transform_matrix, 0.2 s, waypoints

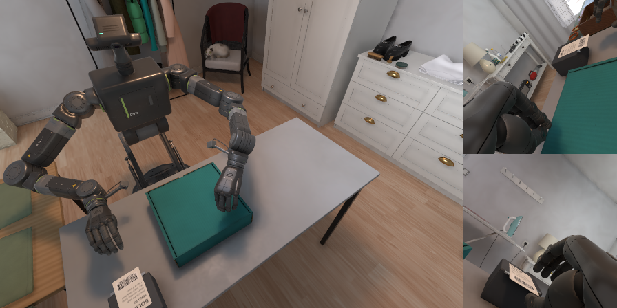R 640 -274 113, 79 3 -61, 61 2 79, 31, tips 15 24 124, 21 70 125, 4 70 126, -13 70 122, -27 73 109. L 715 51 139, 18 -25 -95, -55 78 -31, 0, tips 13 -45 122, 22 -51 126, 4 -52 126, -13 -51 122, -28 -52 110. Base. Camera 1069 -138 782, -59 38 -71, 56 83 -1
right matrix: -0.036 0.611 0.791 0.640 0.999 0.018 0.031 -0.274 0.005 0.792 -0.611 0.113; gripper: 0.031; thumb: 0.015 0.024 0.124; index: 0.021 0.070 0.125; middle: 0.004 0.070 0.126; ring: -0.013 0.070 0.122; little: -0.027 0.073 0.109
left matrix: -0.816 -0.549 0.180 0.715 -0.578 0.778 -0.248 0.051 -0.004 -0.307 -0.952 0.139; gripper: 0.000; thumb: 0.013 -0.045 0.122; index: 0.022 -0.051 0.126; middle: 0.004 -0.052 0.126; ring: -0.013 -0.051 0.122; little: -0.028 -0.052 0.110
base: 0.000 0.000 0.000

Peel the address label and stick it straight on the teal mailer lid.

right matrix: -0.028 0.559 0.829 0.662 1.000 0.011 0.027 -0.281 0.006 0.829 -0.559 0.097; thumb: 0.015 0.023 0.124; middle: 0.004 0.069 0.125
left matrix: -0.817 -0.549 0.178 0.710 -0.577 0.777 -0.250 0.057 -0.001 -0.307 -0.952 0.140; thumb: 0.014 -0.045 0.123; index: 0.022 -0.050 0.126; middle: 0.004 -0.050 0.125
